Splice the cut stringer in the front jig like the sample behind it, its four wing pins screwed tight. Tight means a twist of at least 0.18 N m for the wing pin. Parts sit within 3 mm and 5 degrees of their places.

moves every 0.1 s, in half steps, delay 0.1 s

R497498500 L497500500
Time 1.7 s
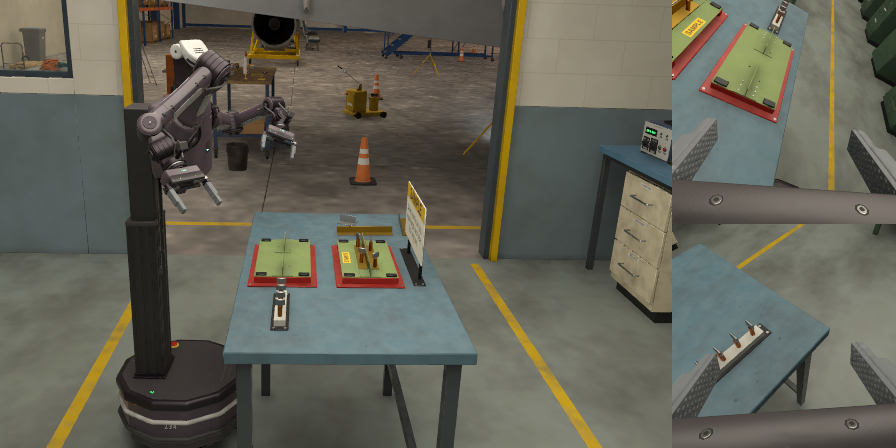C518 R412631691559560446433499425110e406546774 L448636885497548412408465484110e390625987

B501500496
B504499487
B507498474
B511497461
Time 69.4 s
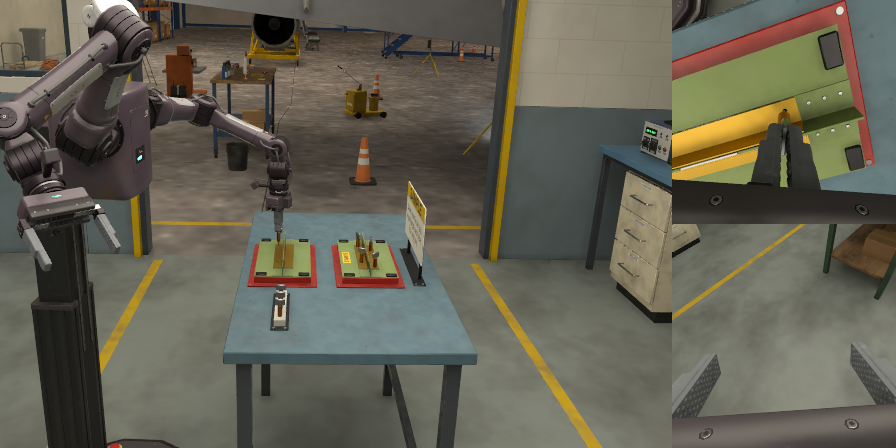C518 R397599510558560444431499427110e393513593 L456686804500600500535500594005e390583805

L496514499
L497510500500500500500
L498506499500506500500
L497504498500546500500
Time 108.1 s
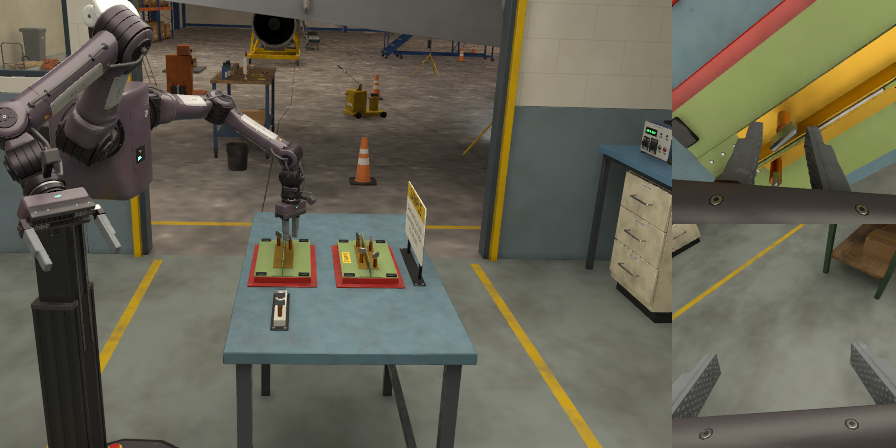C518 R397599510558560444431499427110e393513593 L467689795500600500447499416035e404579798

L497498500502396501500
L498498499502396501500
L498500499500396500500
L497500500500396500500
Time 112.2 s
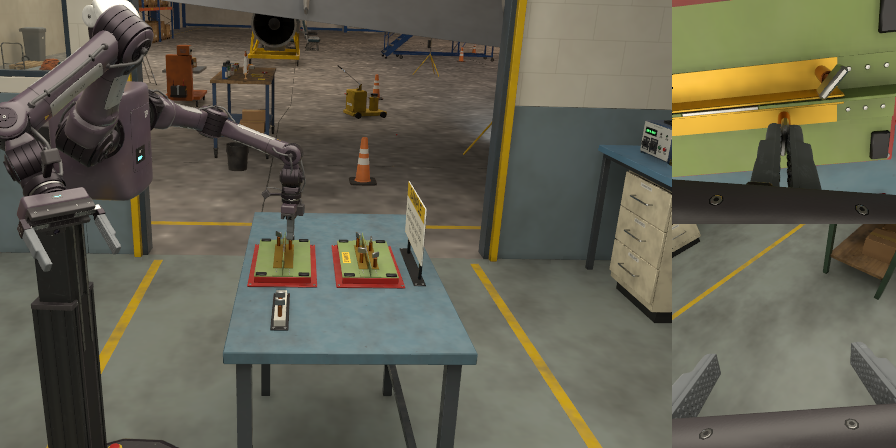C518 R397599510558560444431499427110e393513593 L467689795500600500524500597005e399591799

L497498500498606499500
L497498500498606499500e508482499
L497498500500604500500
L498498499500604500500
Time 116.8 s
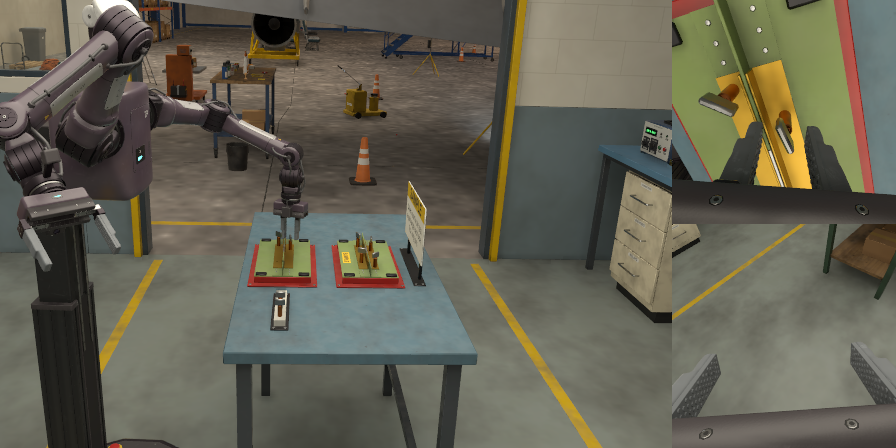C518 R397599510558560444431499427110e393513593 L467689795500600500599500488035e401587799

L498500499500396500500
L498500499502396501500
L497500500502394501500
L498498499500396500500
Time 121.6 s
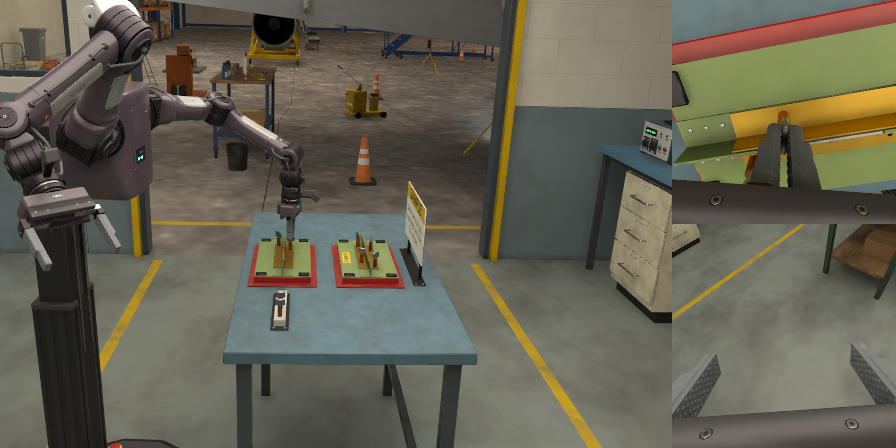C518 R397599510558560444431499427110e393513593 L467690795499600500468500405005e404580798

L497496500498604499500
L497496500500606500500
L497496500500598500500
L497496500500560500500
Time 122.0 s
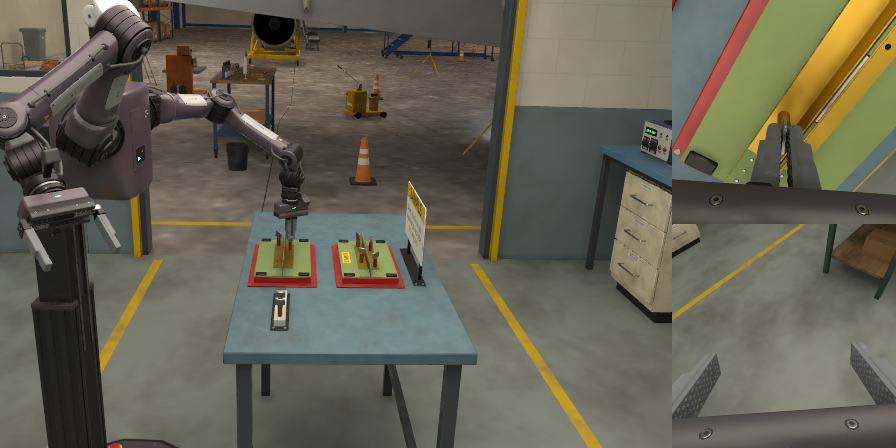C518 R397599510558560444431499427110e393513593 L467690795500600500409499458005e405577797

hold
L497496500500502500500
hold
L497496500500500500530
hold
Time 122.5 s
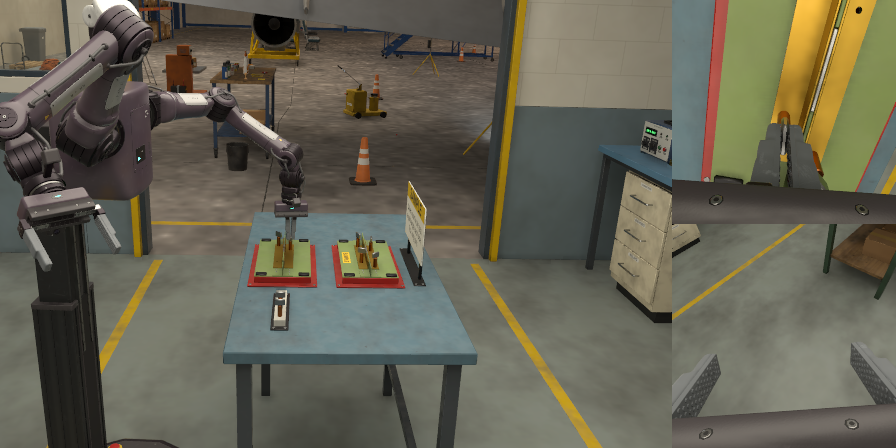C518 R397599510558560444431499427110e393513593 L467690795500600500401499483005e406576797

hold
hold
hold
hold
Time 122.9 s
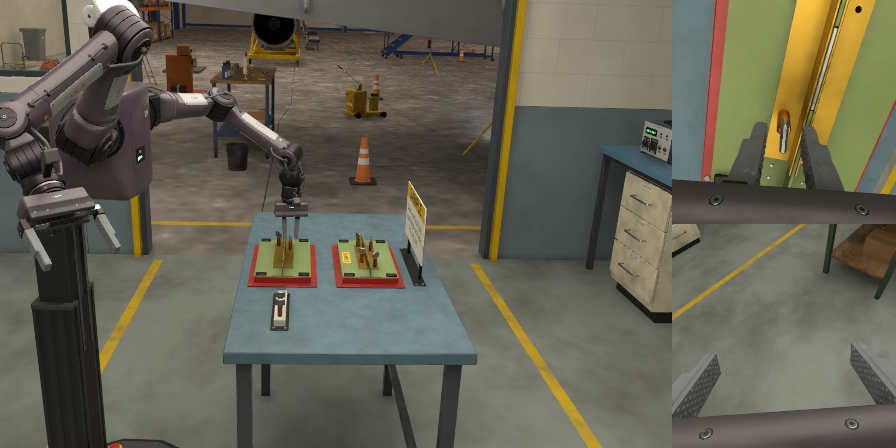C518 R397599510558560444431499427110e393513593 L467689795500600500401499483035e406576797

L498500499500492500500
L498500499500454500500
L497498500500414500500
L497498500500396500500
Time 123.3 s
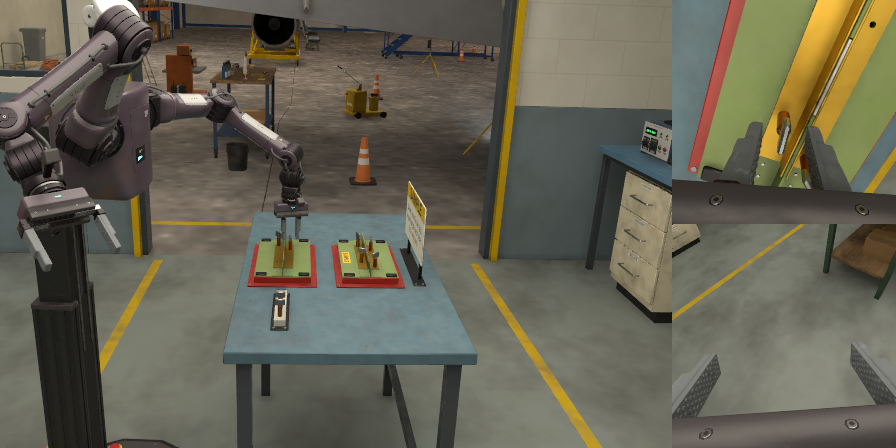C518 R397599510558560444431499427110e393513593 L467689794499600500409499459035e406577797

L497498500500392500500
L497498500500392500500e500510500
L497500500502392501500
L498498499502394501500
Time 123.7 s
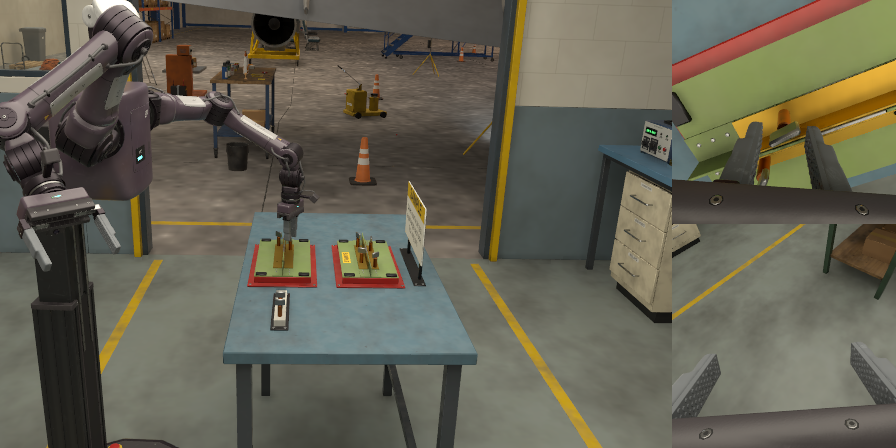C518 R396599510558560444431499427110e393514593 L467689795499600500478499402035e404580798

L497498498500392500500
L497498500501392498500
L497500500502392501500
L497500500500392500500
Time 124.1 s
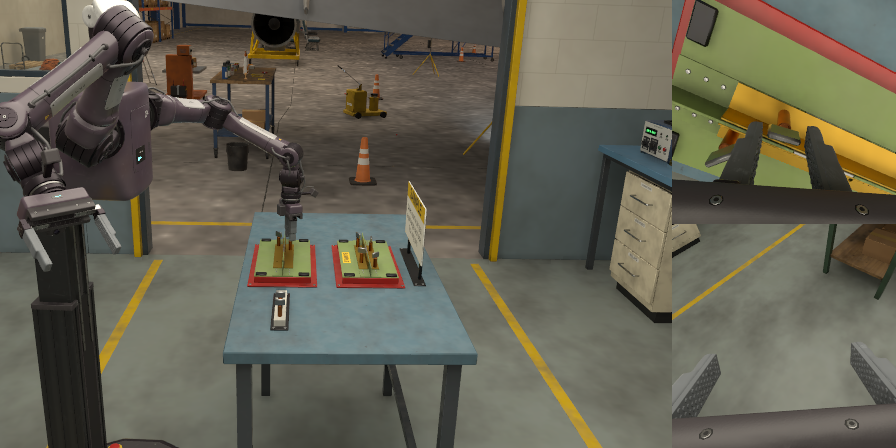C518 R397599510558560444431499427110e393514593 L467689795500600500548500412035e402583799

L498498499500400500500
L497498500500440500500
L498498499500480500500
hold
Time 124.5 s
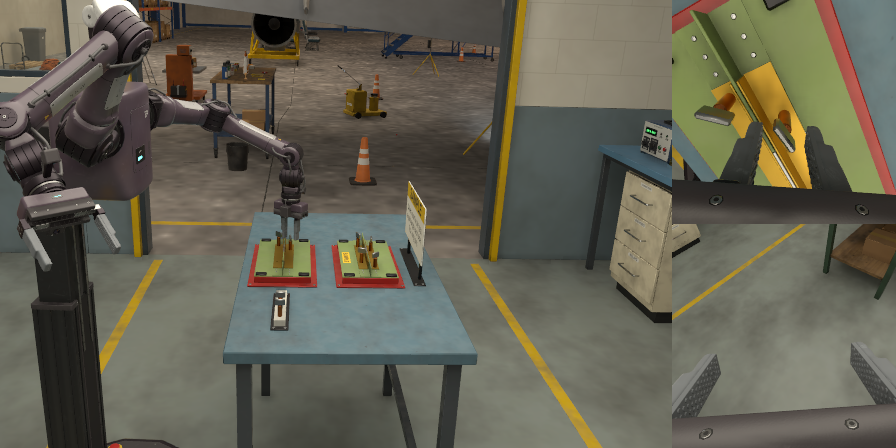C518 R397599510558560444431499427110e393514593 L467689795500600499589500454035e401586799

hold
L497498500500502500471
hold
L497498500500500500500
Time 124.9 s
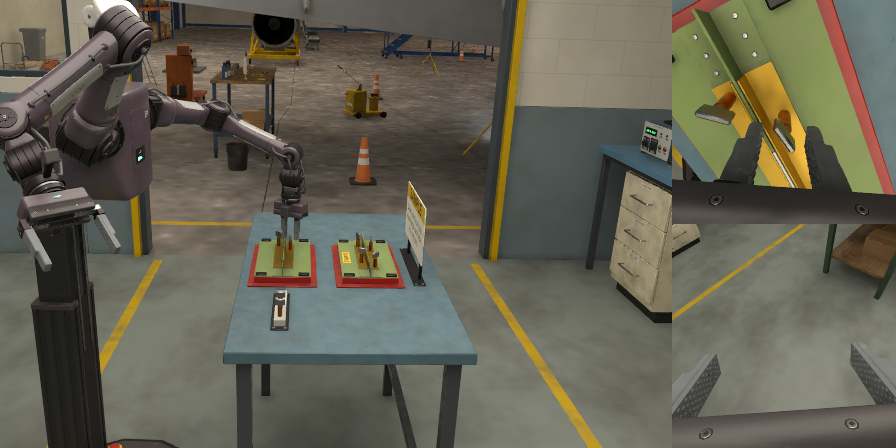C518 R397599510558560444431499427110e393514593 L467689795500600499589500454035e401586799

hold
hold
hold
L497500500500508500500
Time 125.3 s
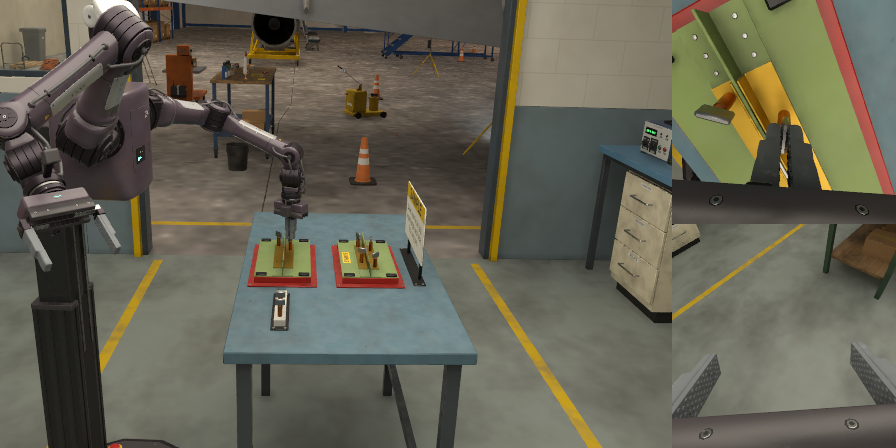C518 R397599510558560444431499427110e393514593 L467689795500600499589500454005e401586799

L497500500500544500497e509490494
L497500500500584500500
L497500500500602500500
L497500500500606500507
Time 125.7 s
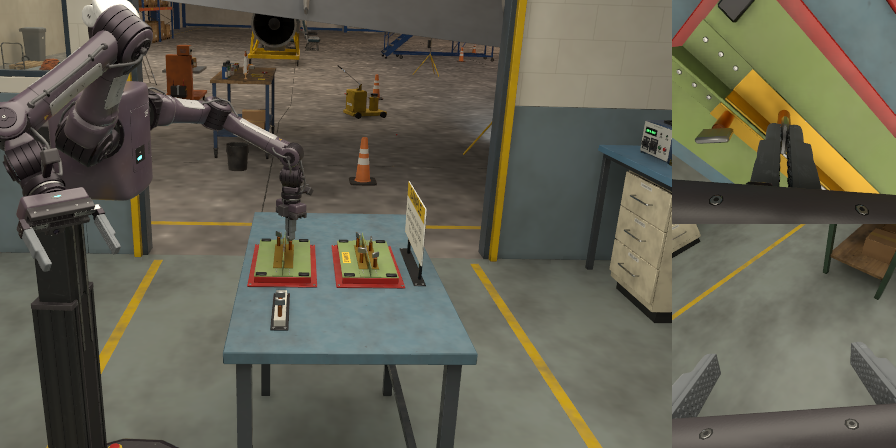C518 R397599510558560444431499427110e393513593 L467689795499600500561500420005e402584798

L497500500498606499500
L497500500498604499500
L497498500500604500500
L497498500500606500500e513484492
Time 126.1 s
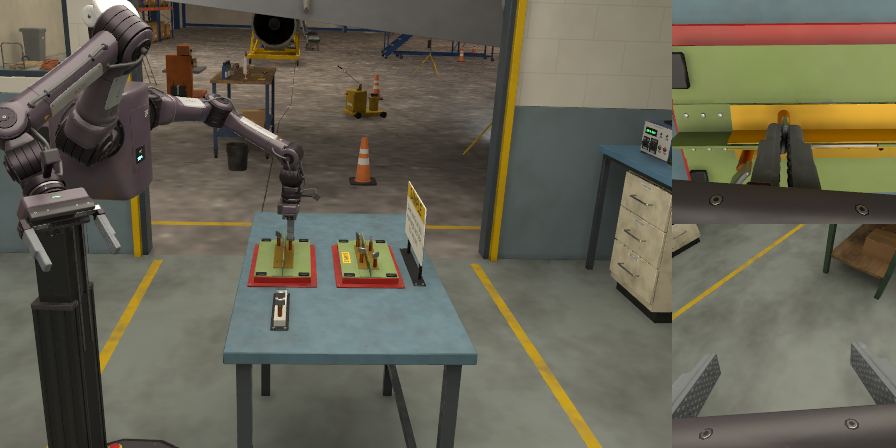C518 R397599510558560444431499427110e393513593 L467689795499600500485499401005e403582798

L497498500498606499500
L497498500498598499500
L497498500500562500500
L497498500500524500500
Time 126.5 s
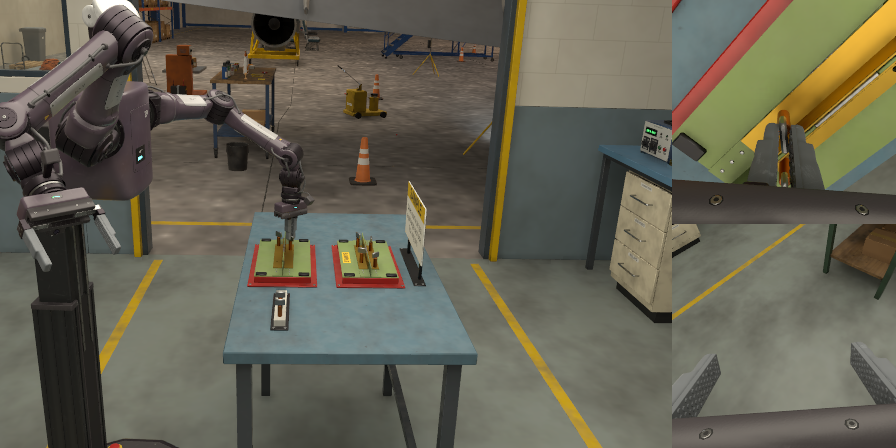C518 R397599510558560444431499427110e393513593 L467689795500600500423499436009e405578798

hold
hold
L498498499500504500526
hold
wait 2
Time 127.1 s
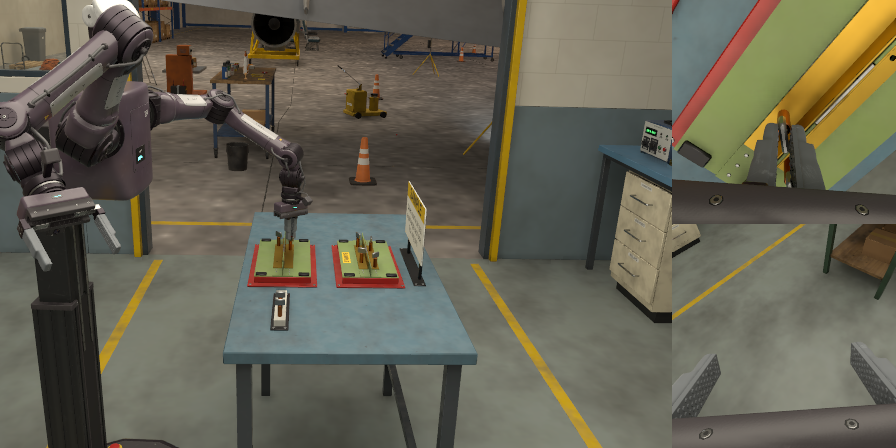C518 R397599510558560444431499427110e393513593 L467689795499600500420499440009e405578797

hold
L497498500
hold
hold
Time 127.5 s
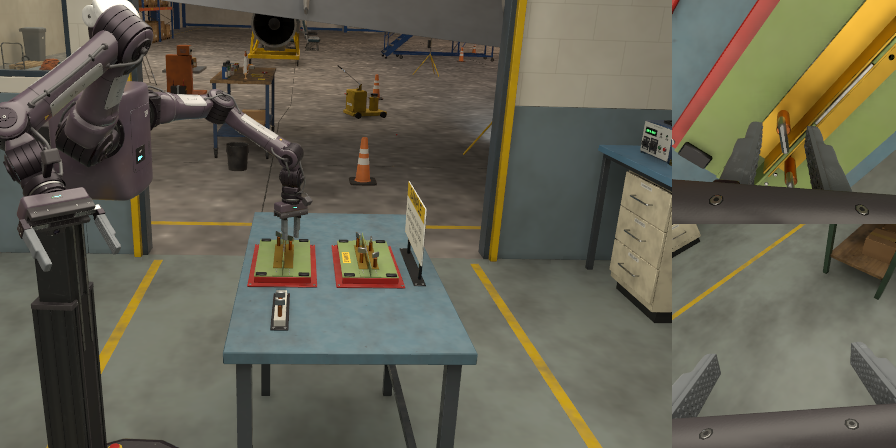C518 R397599510558560444431499427110e393513593 L467689795499600500419499441035e405578797

L497488498
L498466493
L499452472500492500500
L496454435500482500500
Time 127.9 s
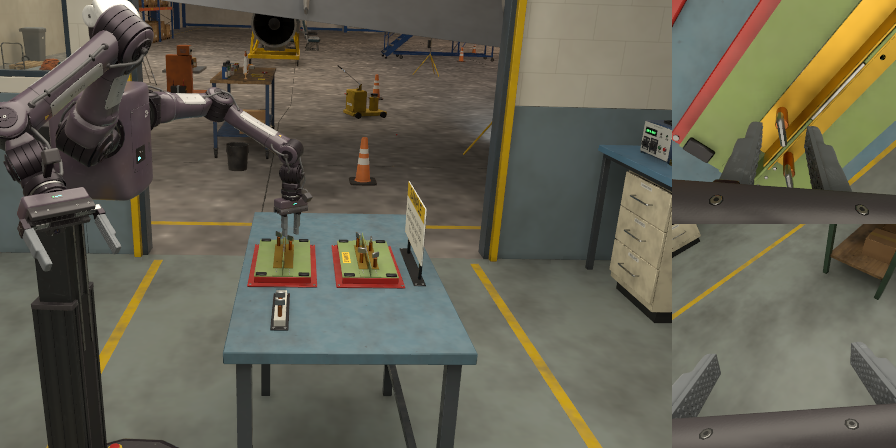C518 R397599510558560444431499427110e393513593 L467685793499600500420499440035e404577798

L495464406500476500500
L496474395500472500500e524494485
L498482393500472500500e534496478
L497488390500472500500e536502472
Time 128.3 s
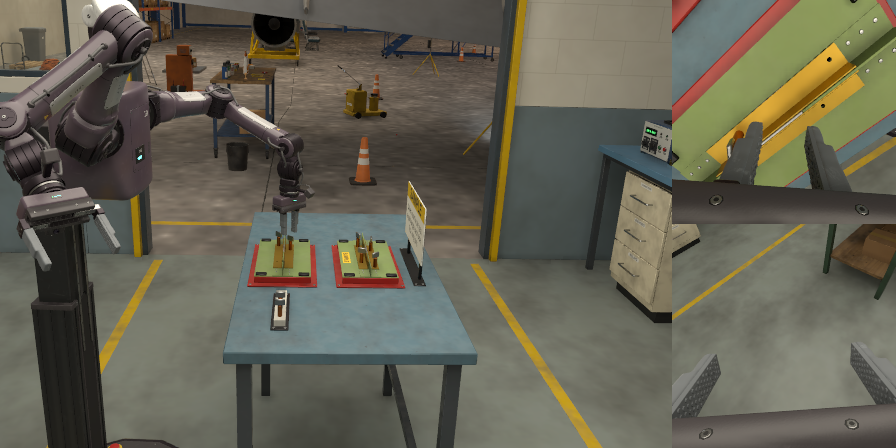C518 R397599510558560444431499427110e393513593 L467677770500600500435500424035e406574796

L496494392500472500500e544506465
L496496392500472500500
L495500394500472500500
L496502392500472500500
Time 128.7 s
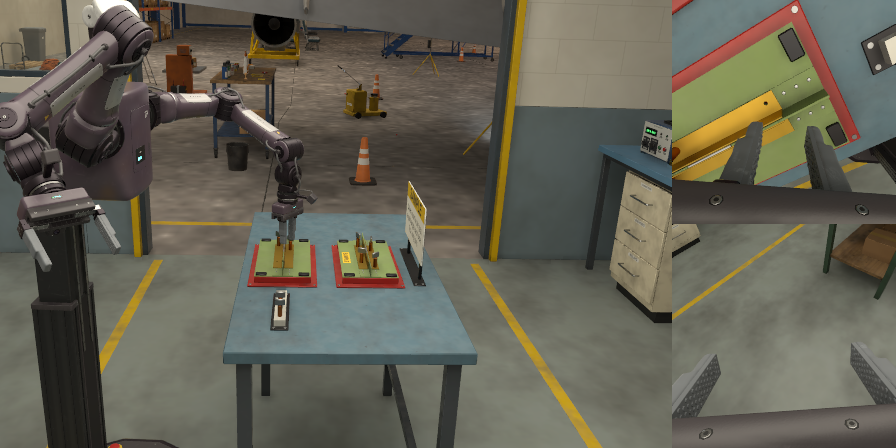C518 R397599510558560444431499427110e393514593 L467676748500600500450500413035e413575791

L498504393500472500500
L496506395500472500500
L496510395500472500500
L496512395498472499500
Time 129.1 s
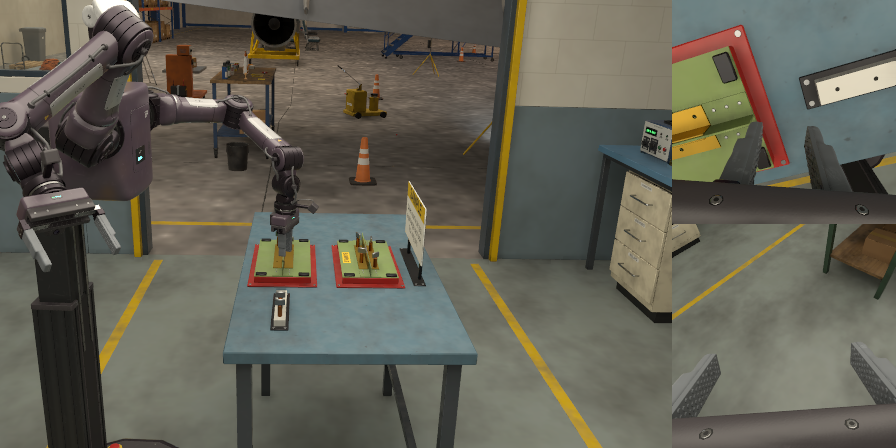C518 R397599510558560444431499427110e393513593 L467678724500600500470500405035e423579779

L495516396498472499500
L497518398500472500500
L497522400500472500500e527524408
L496526405498474499500e519522412
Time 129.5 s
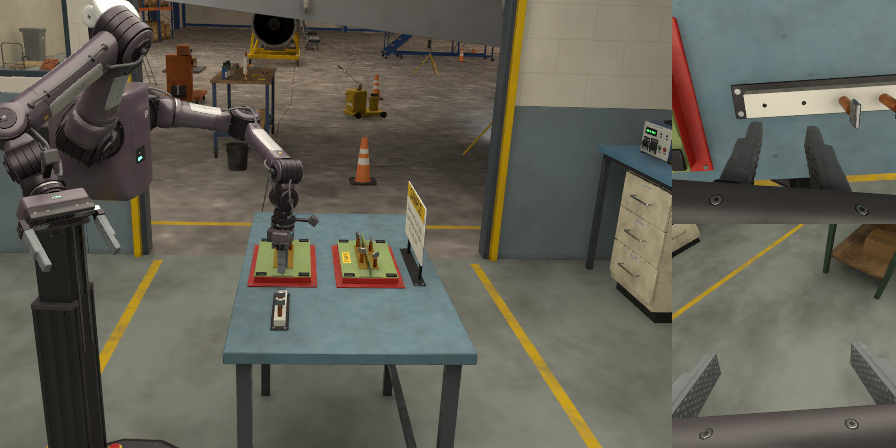C518 R397599510558560444431499427110e393513593 L466682700499600500491500400035e431585761

L498524423498480499500
L497520448500488500500
L498518473
L498524493
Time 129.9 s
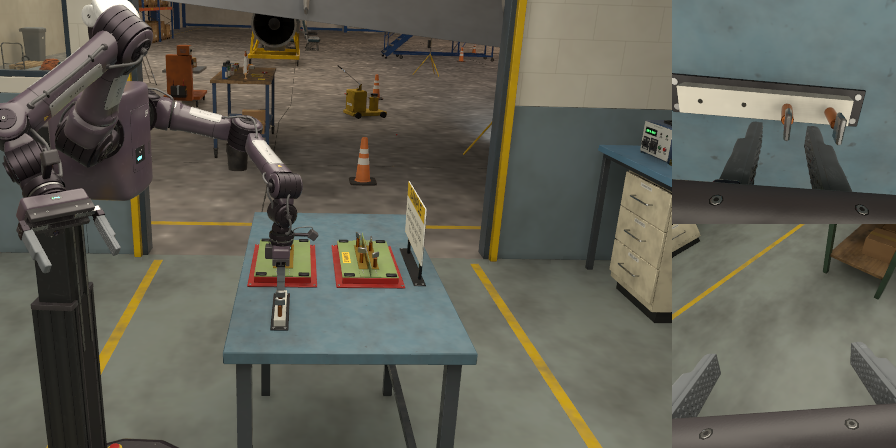C518 R397599509558560444431499427110e393513593 L466687684499600500504500400035e434589745

L498524503498500499500
L499518504
L498510503
hold
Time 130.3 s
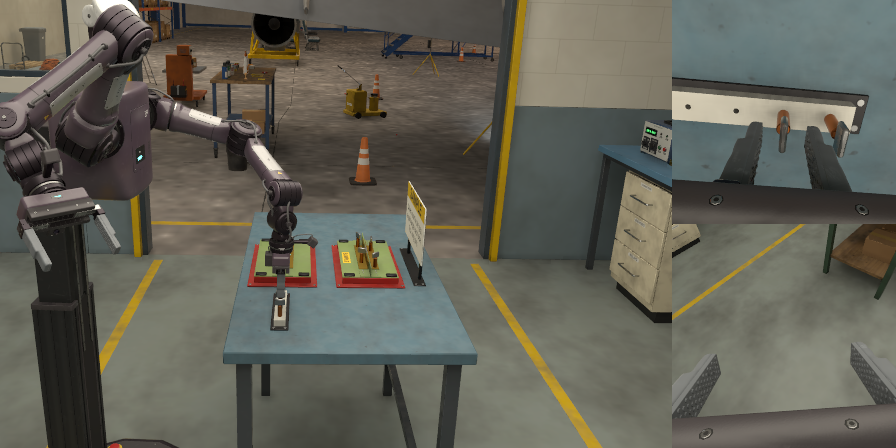C518 R397599510558560444431499427110e393513593 L466692684500600500505500400035e433592743

hold
hold
hold
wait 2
L498500503
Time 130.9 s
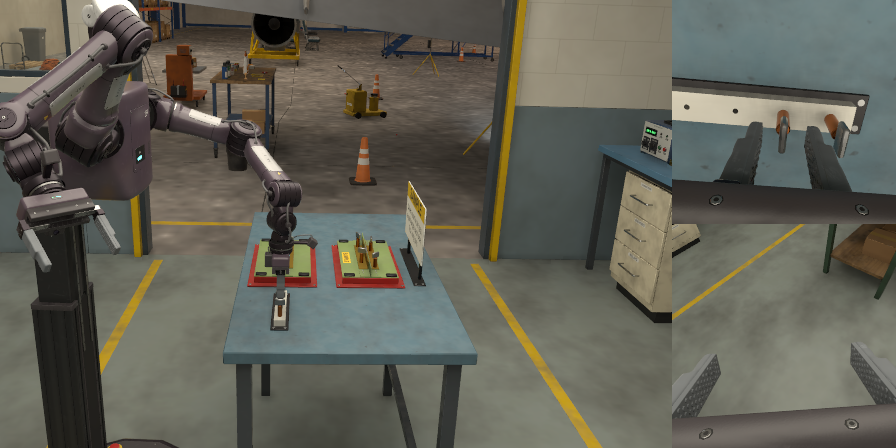C518 R397599510558560444431499427110e393513593 L466692684500600500504500400035e433592743

hold
L498498503
L498498503
hold
L498498503500500500465
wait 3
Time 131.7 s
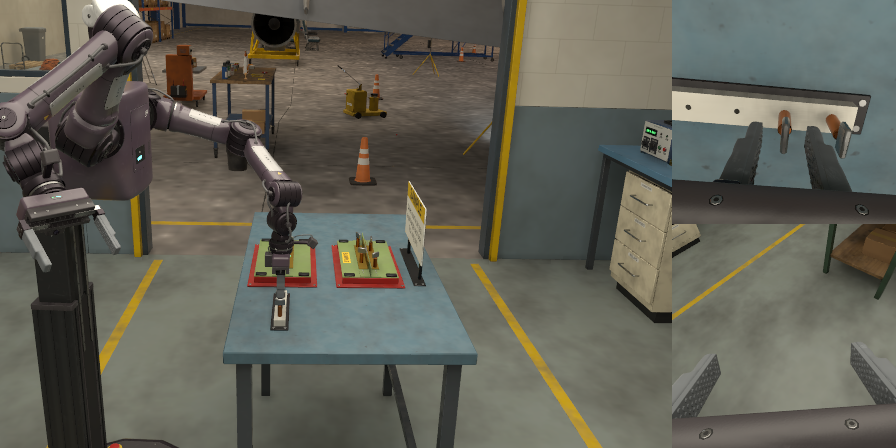C518 R397599510558560444431499427110e393513593 L466692685500600500504500400035e433592743

hold
hold
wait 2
L498496503
L498478506
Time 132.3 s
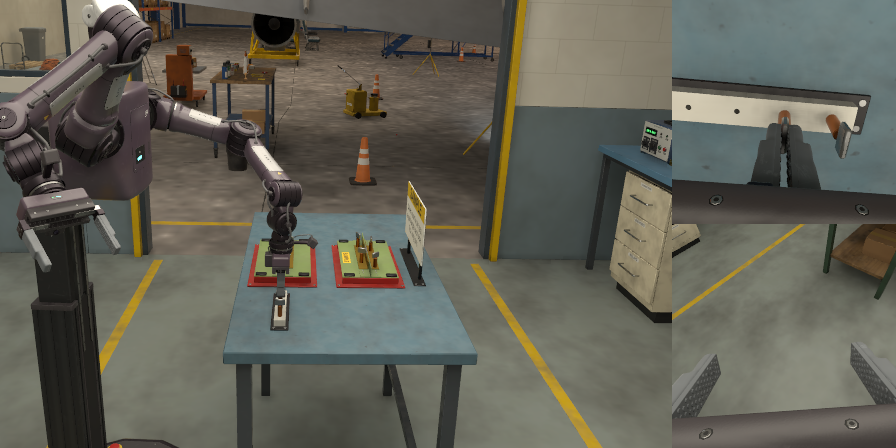C518 R397599510558560444431499427110e393513593 L466692685500600500504500400005e433592743

L496458512500496500500
L495458524500482500500
L495468534500470500500
L494476541500464500500
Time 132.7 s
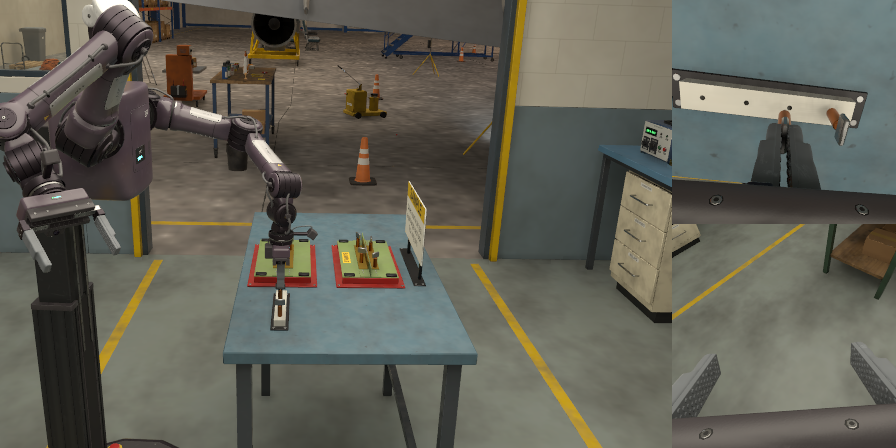C518 R397599509558560444431499427110e393513593 L466686687500600500511500401005e433589748

L495478544500462500500
L495482544500462500500e494482538
L492484544500464500500e495474536
L492484544500464500500
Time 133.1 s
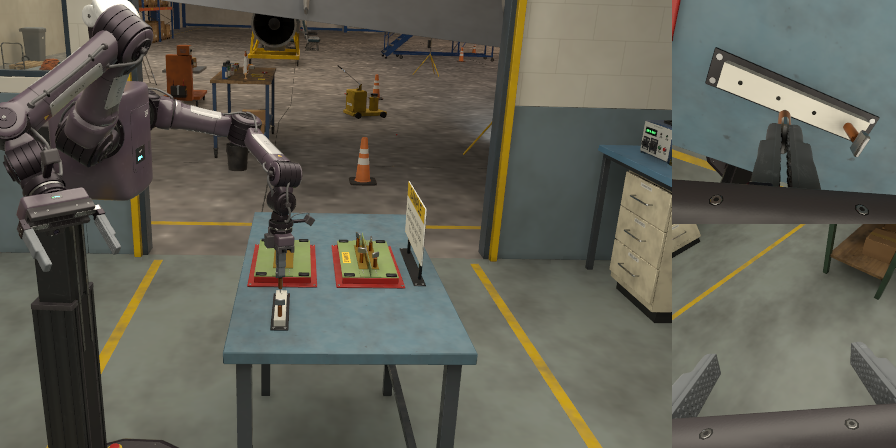C518 R397599510558560444431499427110e393513593 L465681696500600500538500408005e432587757

L494486545499464502500
L495488546500464500500e488484536
L494490548500462500500e490482530
L492490547500462500500e487492530
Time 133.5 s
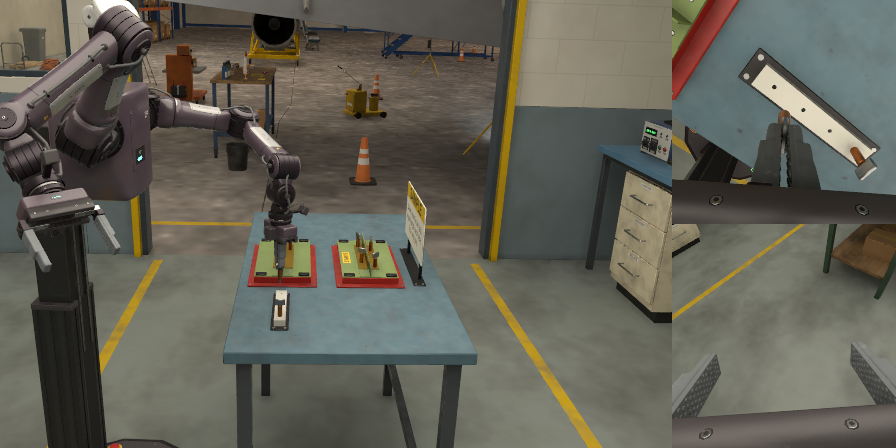C518 R397599510558560444431499427110e393513593 L464678707500600500566500424005e428583768

L491492546500464500500e484496535
L494492545500464500500
L495492546500464500500
L494492548500464500500
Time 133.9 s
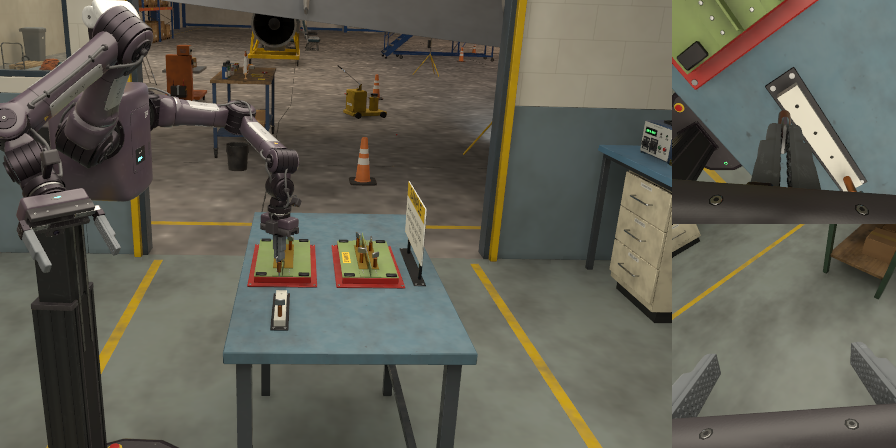C518 R396599510558560444431499427110e393514593 L463676716500600500582500443005e425582774

L492494547500464500500
L492496547500462500500
L492498547500462500500
L494498548500464500500
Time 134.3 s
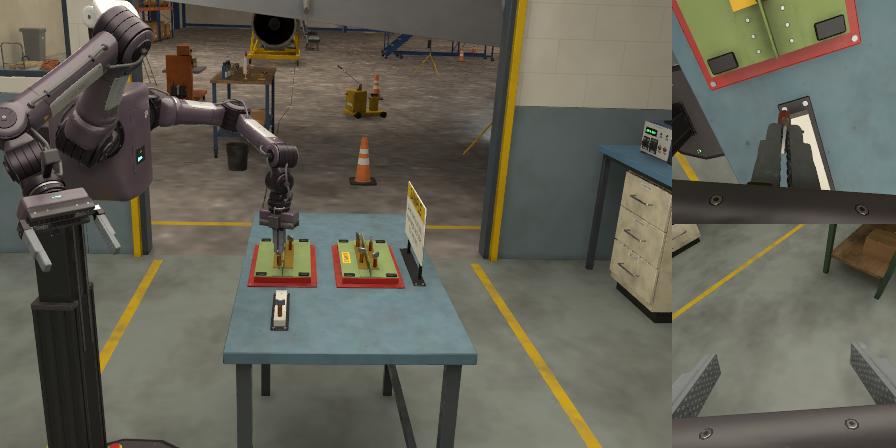C518 R397599510558560444431499427110e393514593 L462675726500600500595500469005e420583782

L494498548500464500500
L494498548500464500500
L492500547500464500500
L492500547500462500500
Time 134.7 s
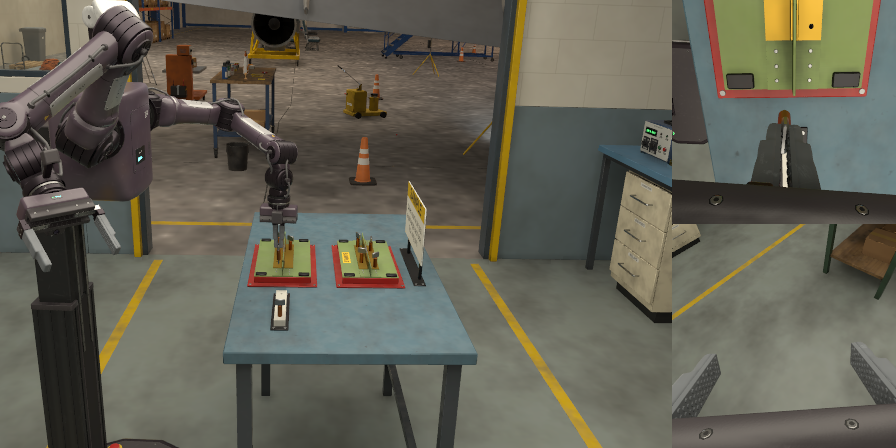C518 R397599510558560444431499427110e393514593 L461675736500600500600500497005e414583789

L494502545500462500500
L495502546500464500500
L495504546500464500500
L494506545500464500500
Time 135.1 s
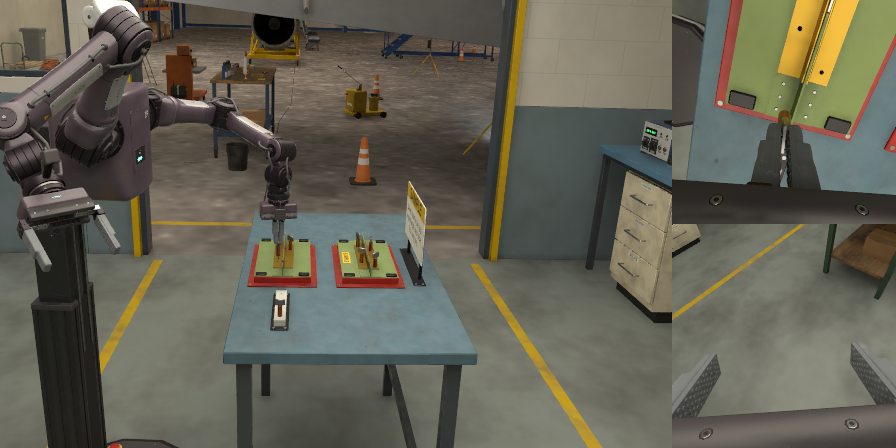C518 R397599510558560444431499427110e393514593 L460676747500600500597500526005e408583794

L492508547500464500500e481492516
L492508547500462500500e482492514
L495510544500462500500e480504513
L493514540500466500500e486504509
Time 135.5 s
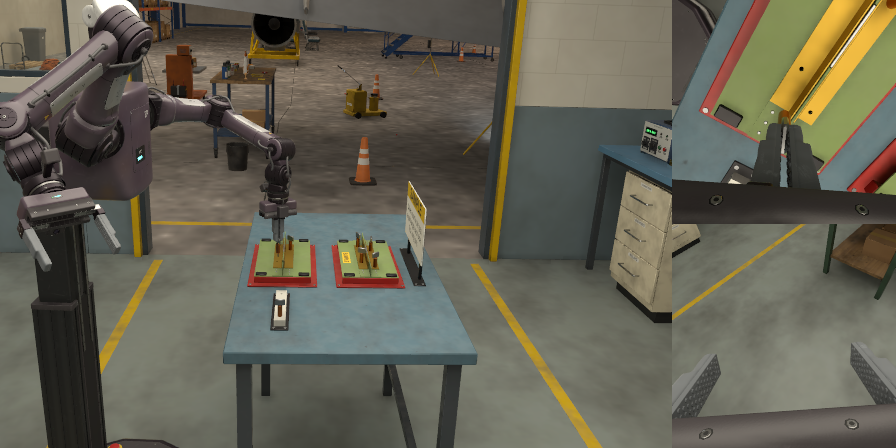C518 R397599510558560444431499427110e393513593 L459677757500600500585500553005e403582798

L496514539500468500500e486500509
L495514534500478500500e487504508
L494514528500490500500
L498510516500496500500
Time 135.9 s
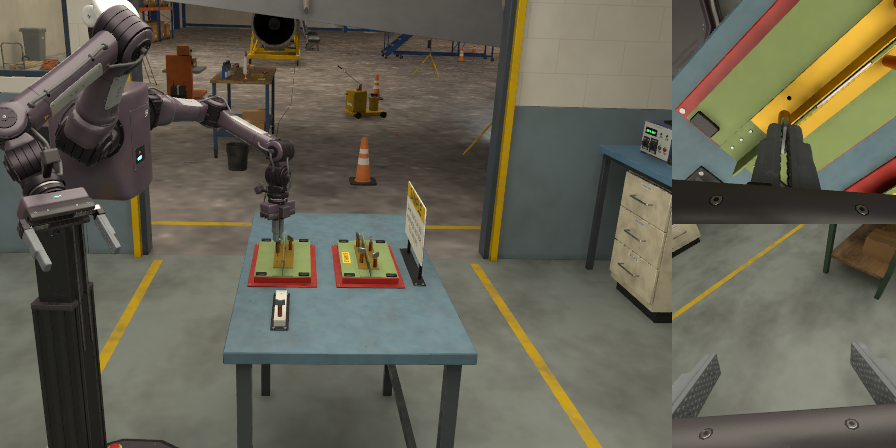C518 R397599510558560444431499427110e393513593 L458681765500600500571500571005e399583800

L498506503
hold
L498500499
hold
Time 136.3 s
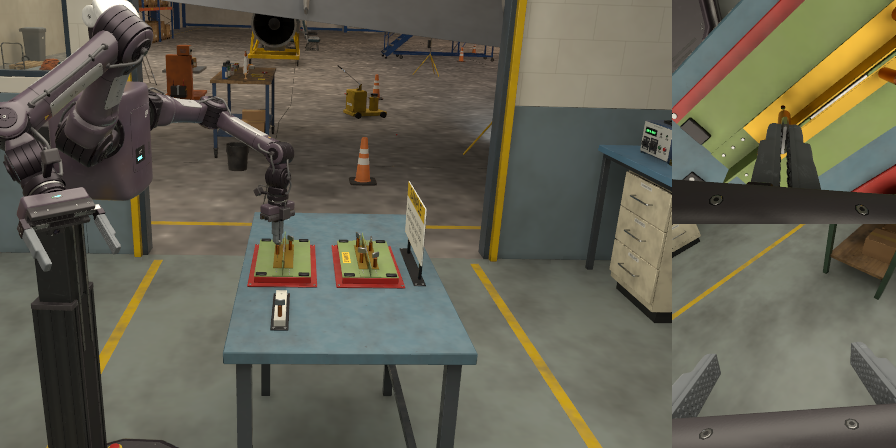C518 R397599510558560444431499427110e393513593 L458683767500600500569500572005e399584800

hold
hold
L497498500
hold
L497498498
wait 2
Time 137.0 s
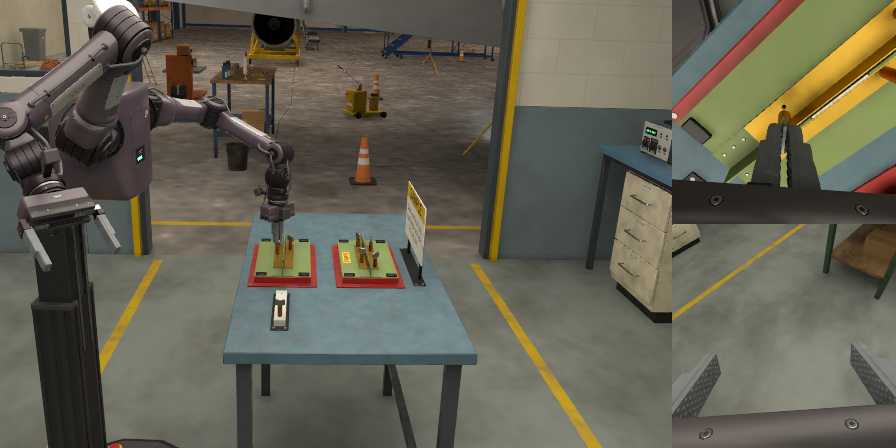C518 R397599510558560444431499427110e393513593 L458683767500600500569500572005e399584800

hold
L497506500
L497514500
L497516500
L497514500501500498500
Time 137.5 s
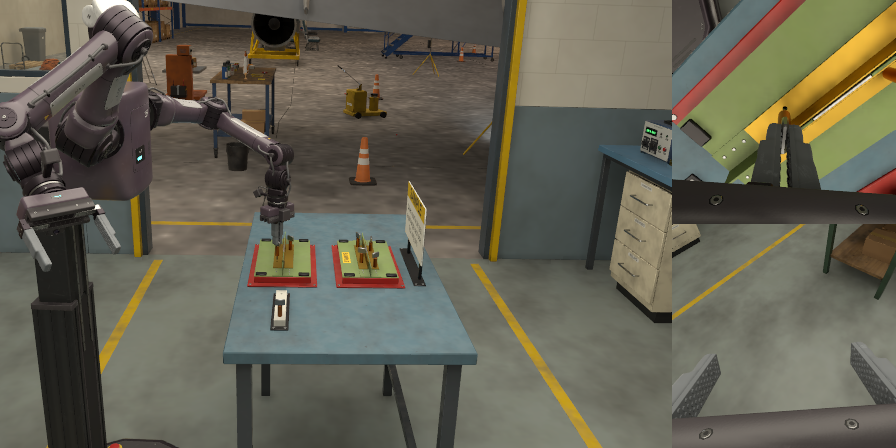C518 R397599510558560444431499427110e393513593 L457685767500600500569501572005e399584800

L497514500
L497514500
L497510500
L497506500500508500500
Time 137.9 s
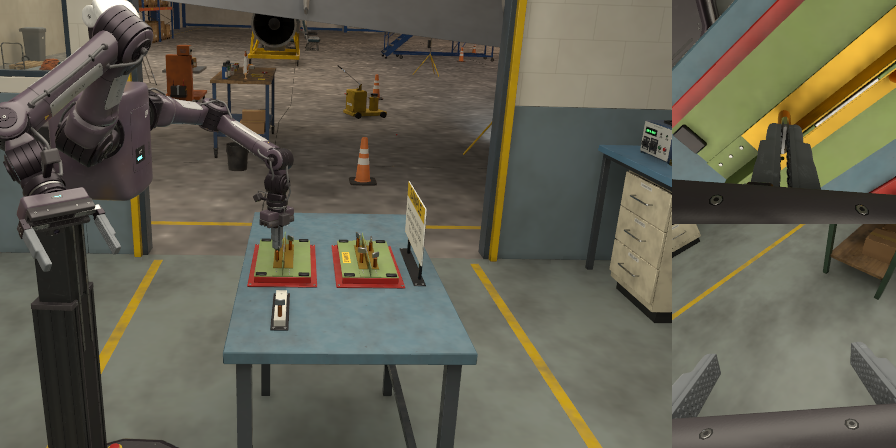C518 R397599510558560444431499427110e393513593 L457688767500600500569500572005e400586800

L498506499500546500500
L498506499500586500500
L497506500500604500500
L496506499500608500500e511486496
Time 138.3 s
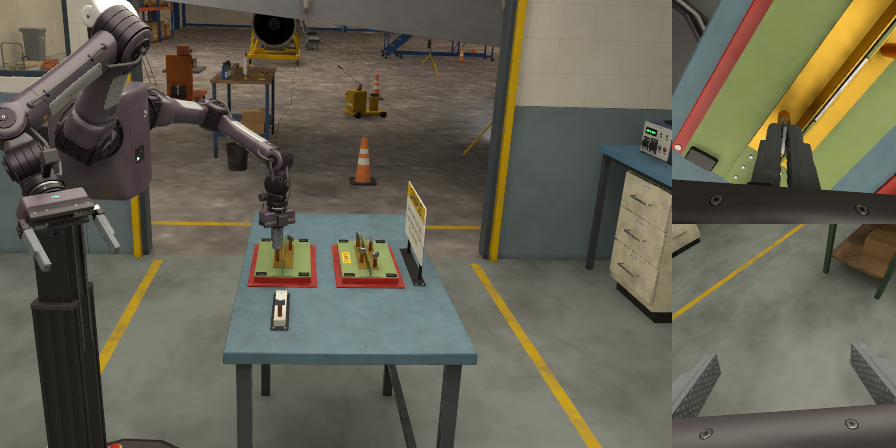C518 R396599510558560444431499427110e393513593 L457688767500600500589500545005e400585799

L496506499500610500500
L496506499500610500500
L496506499500610500500
L496506499500610500500
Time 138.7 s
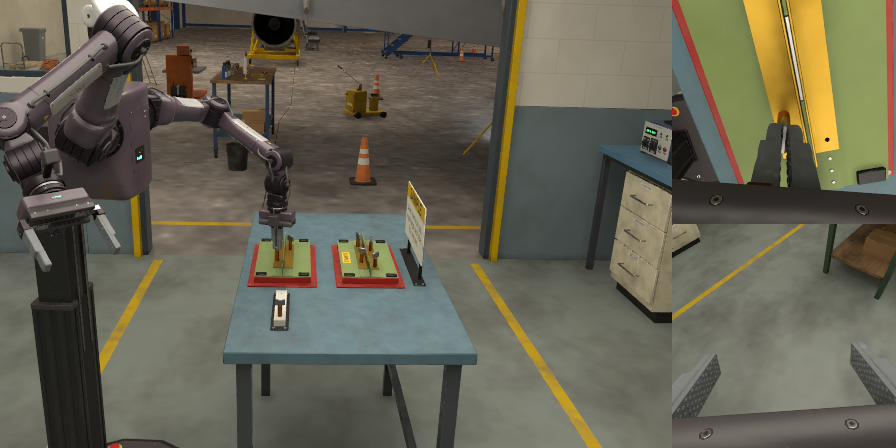C518 R397599510558560444431499427110e393513593 L458688767501600500594499465005e401582799

L494506501500610500500
L494506501500610500500e512486494
L494506501500608500500
L494506501500608500500
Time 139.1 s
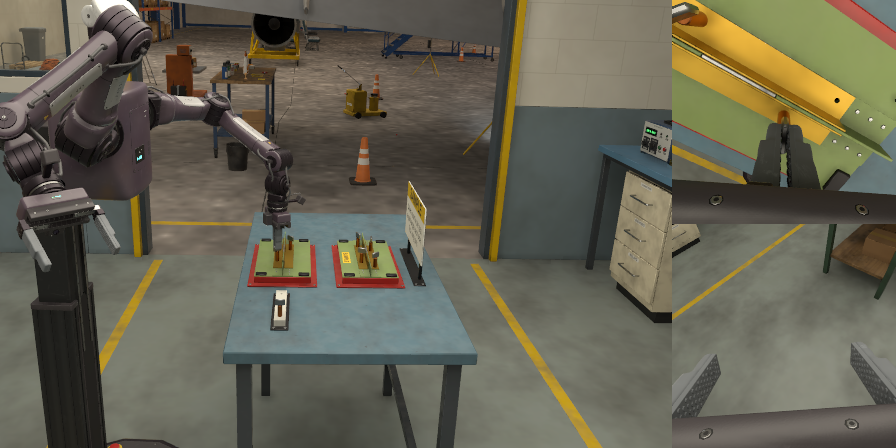C518 R396599510558560444431499427110e393513593 L458688767500600500537500407005e403580799

L496506502500610500500
L496506502500610500500
L496506502501608498500
L496504502501608498500e513486492
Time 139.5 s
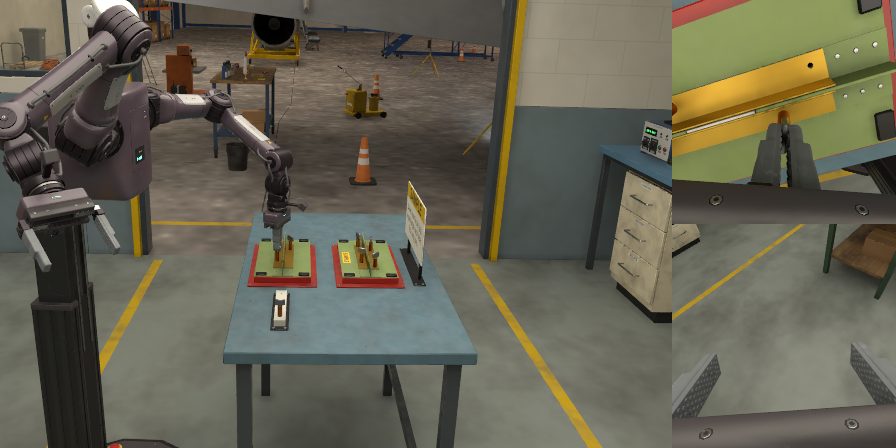C518 R396599510558560444431499427110e393513593 L458688767500600500456500410005e404577798

L496504502500610500500e506492495
L496504502500610500500
L498504503500608500500
L498504503500600500500
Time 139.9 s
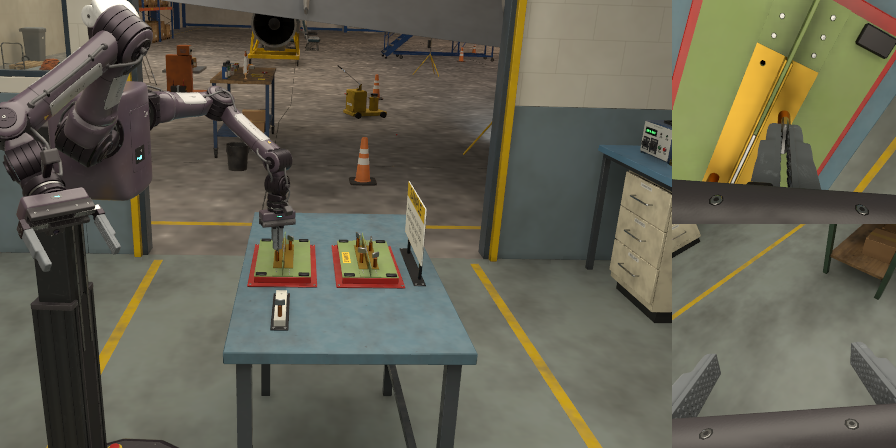C518 R397599510558560444431499427110e393513593 L458688766501600500404501471005e405575797

L498504503500564500500
hold
L498504503500504500500
hold
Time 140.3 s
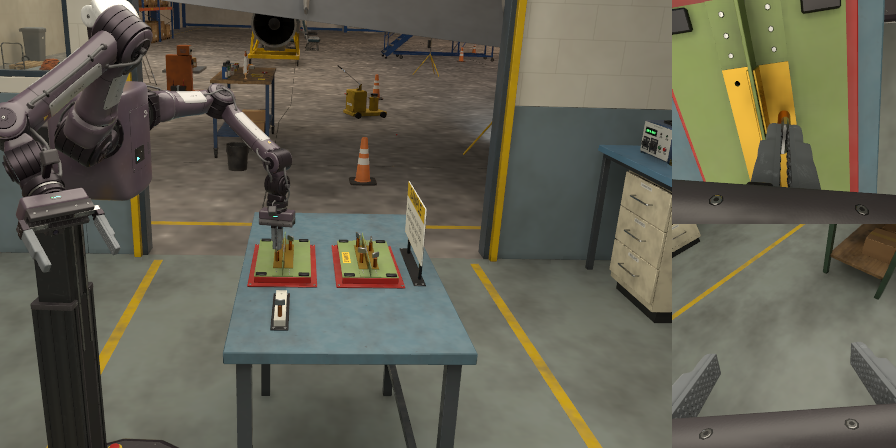C518 R396599510558560444431499427110e393513593 L458688766500600500402500519005e406574797

L498504503500500500530
hold
hold
hold
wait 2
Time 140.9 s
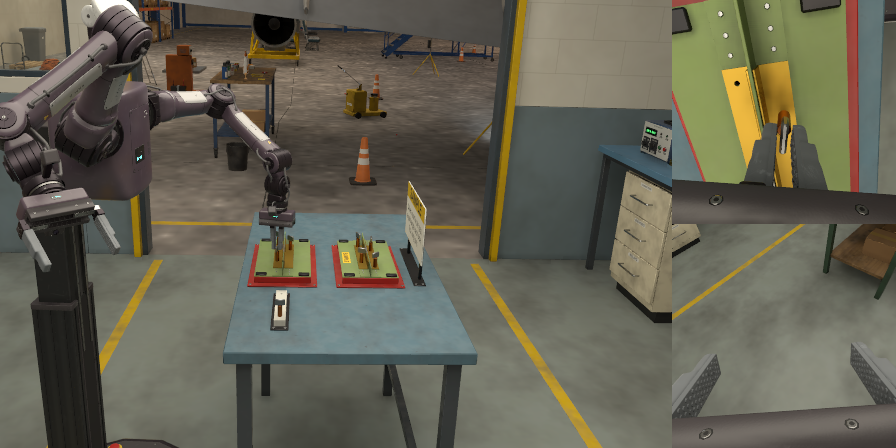C518 R397599510558560444431499427110e393513593 L458689767500600500402500519019e406574797

hold
hold
L497498500500494500500
L497500500500456500500
